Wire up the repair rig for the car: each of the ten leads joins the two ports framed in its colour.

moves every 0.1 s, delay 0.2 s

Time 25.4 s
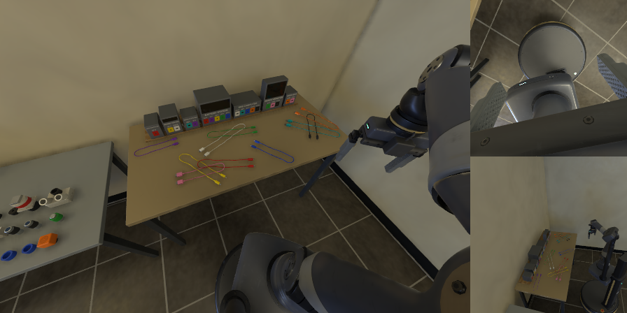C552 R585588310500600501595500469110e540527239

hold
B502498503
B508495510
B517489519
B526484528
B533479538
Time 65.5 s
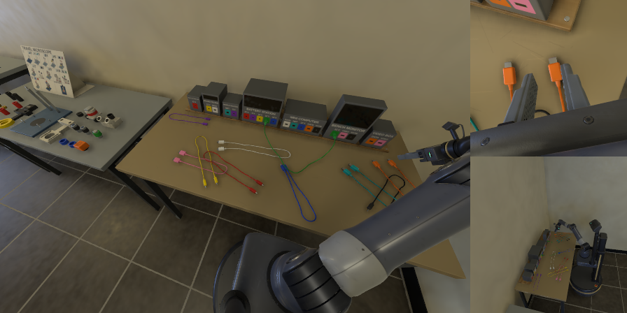C552 R679636352486587548596500527031e614571284

hold
hold
hold
hold
R499499500
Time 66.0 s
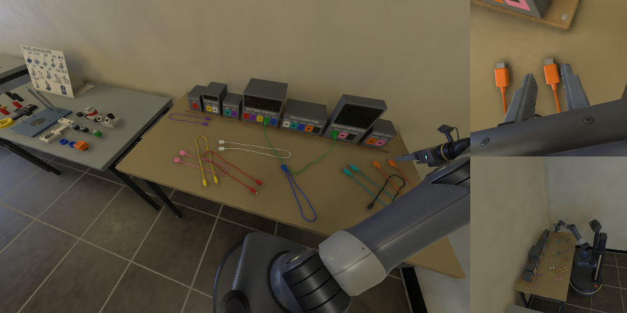C552 R680637352486587548596500527031e614572285

R498499500
hold
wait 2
R499507499500503500500
R499515499500505500500
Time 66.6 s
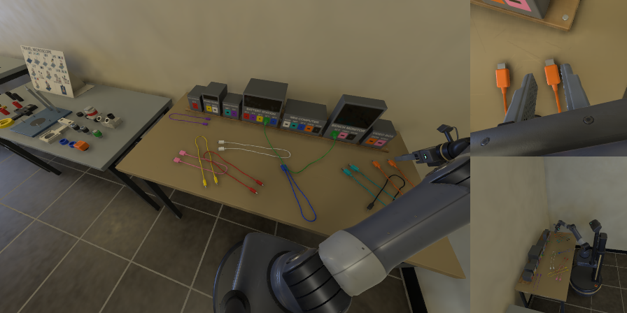C552 R679637352487587548596500527031e614572285

R499517500
R499515501500501500500
R499512501
R499508500
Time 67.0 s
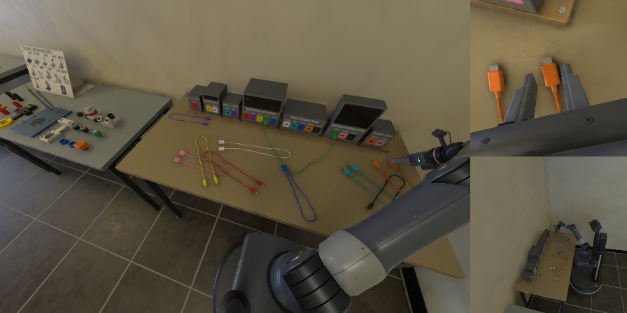C552 R679644353488587549597500523031e614572285

R499504499
hold
hold
R500500499500500500469
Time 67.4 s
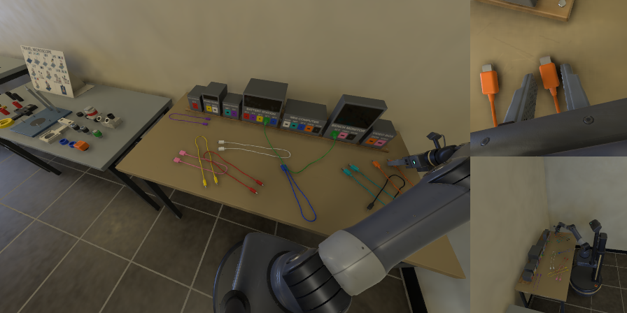C552 R679646353488587549597500523031e615573285

hold
hold
hold
hold
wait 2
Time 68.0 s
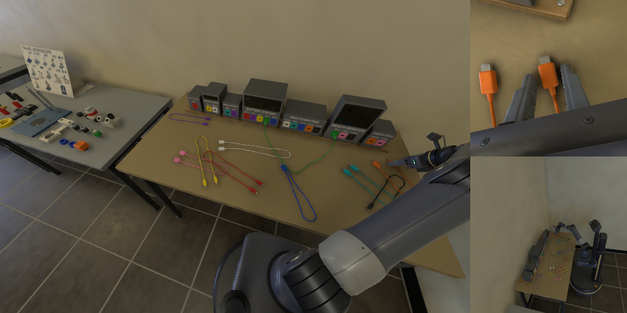C552 R679647353488587548597500523025e615573285

hold
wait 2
R499495500
R499489500
R499482499
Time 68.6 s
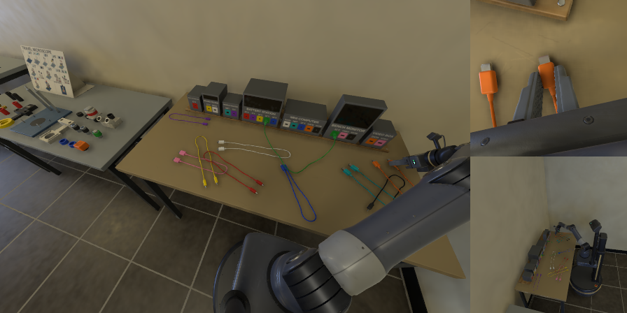C552 R679646353488587548597500523017e615573285

R499477499
R500480499
R499489500
hold
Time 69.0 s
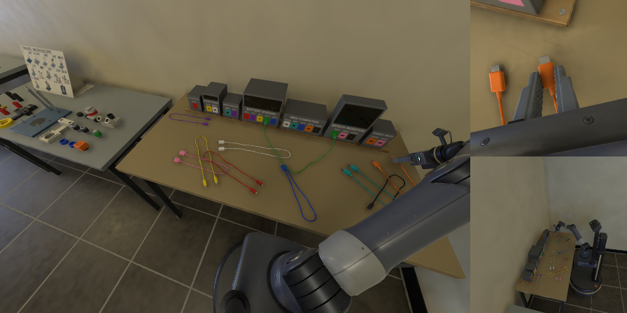C552 R679638353488587548597500523017e614571285

hold
hold
hold
R498492496500502500500
R495485493500504500500
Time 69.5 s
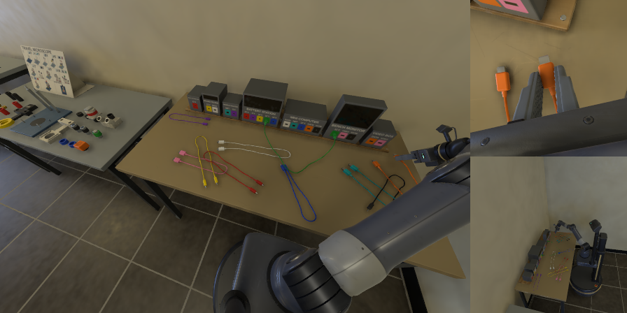C552 R679637353488587548597500523017e613571285

R484479494500510499500
R472481497500518499500
R459490506500524499500
R455503515499526500500
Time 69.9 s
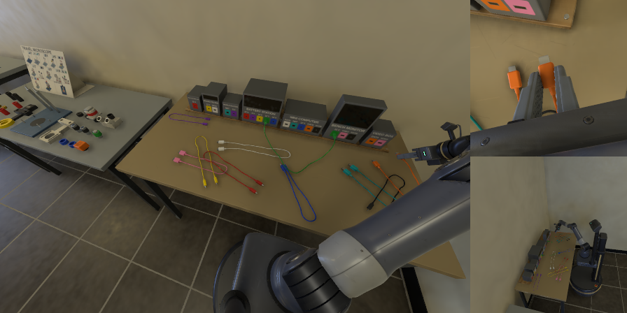C552 R673631351497587550600500507017e604557281

R466511526499523500500
R485513531500518500500
R498511528500510500500
R503506520500503500500
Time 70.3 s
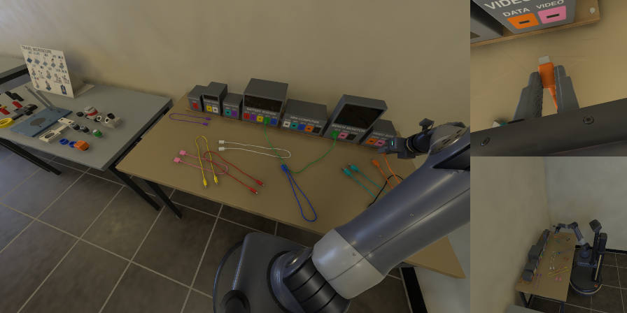C552 R660634361513587548596500473017e592549285

R503502510
hold
hold
hold
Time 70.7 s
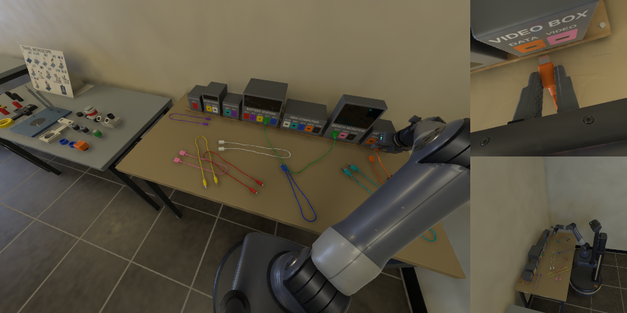C552 R660636367515587547596500471017e593552289

R500499499
hold
R501499499
hold
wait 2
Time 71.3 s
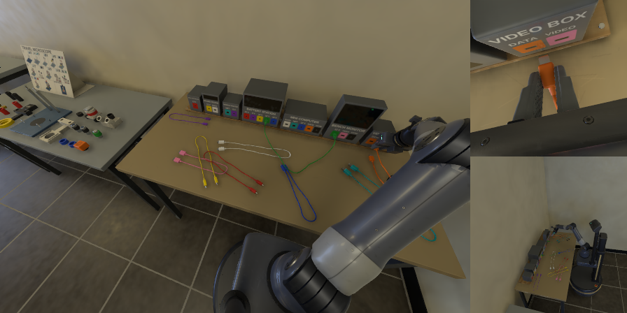C552 R661636367515587547596500471017e593552288

R495499505500501500500
R491499510500502500500
R493498510
R499498506
R501499504
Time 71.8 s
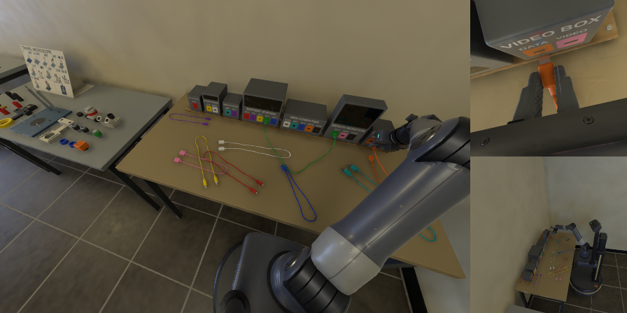C552 R659636370515587547595500469017e592552290

R501500504
R502500507
R503500511
R504500512502500499500
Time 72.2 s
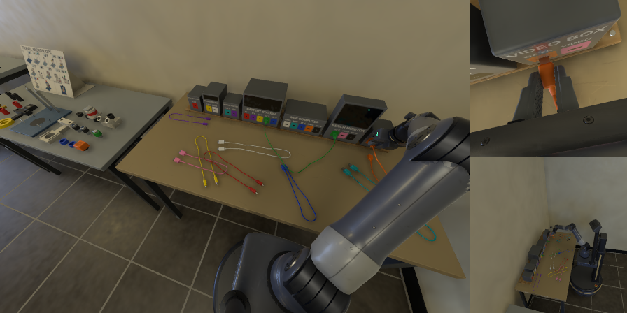C552 R659636372515587546595500469017e593554292

R504500512
hold
hold
R502500505502500499500
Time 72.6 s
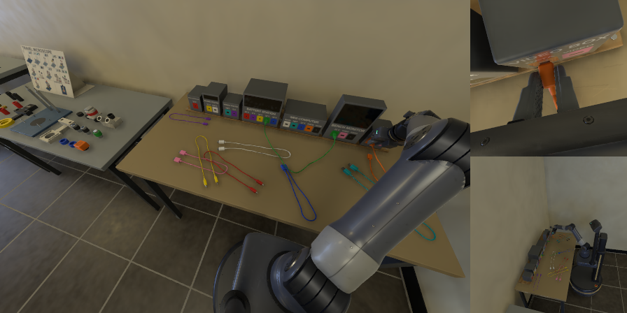C552 R660636374515588546595500469017e594555293

R501500502501500499500
R500500500
R499500499
hold
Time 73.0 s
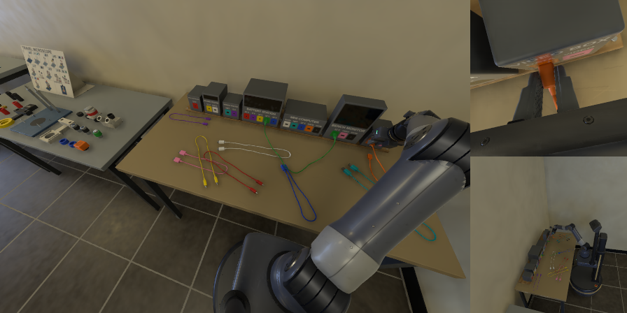C552 R660636373515587546595500469017e593555292

hold
R499500499500500501510
R499500499500500501509
R500499499500500500500
